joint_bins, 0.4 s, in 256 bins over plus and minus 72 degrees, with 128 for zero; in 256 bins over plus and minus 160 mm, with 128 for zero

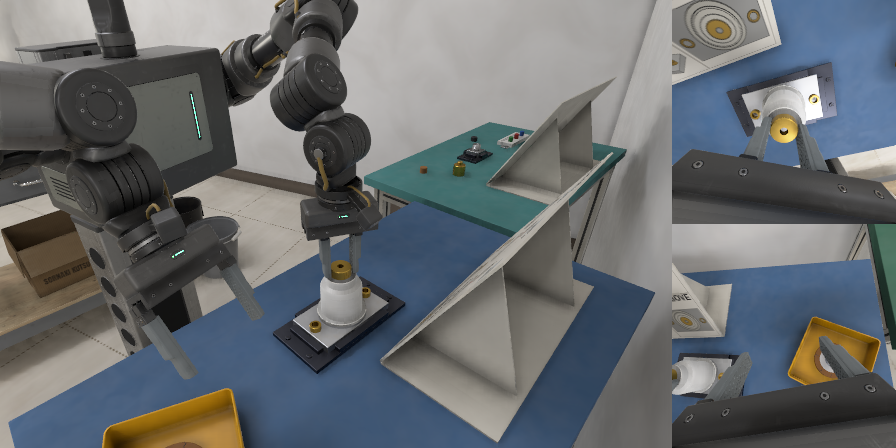R joints 121 40 -115 131 -71 -23 -1, 542 -265 167, 60 -1 -80, -1 -100 0, 94. L joints 118 -11 -126 77 -55 36 -42, 552 -24 119, 0 0 -100, -67 -74 0, 35. Torso joints 691. Base. Camera 842 -474 510, -48 72 -50, 84 54 -3

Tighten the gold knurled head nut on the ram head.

128 128 128 128 128 128 128 218 129 128 127 128 130 129 76 59 128 128 128 128
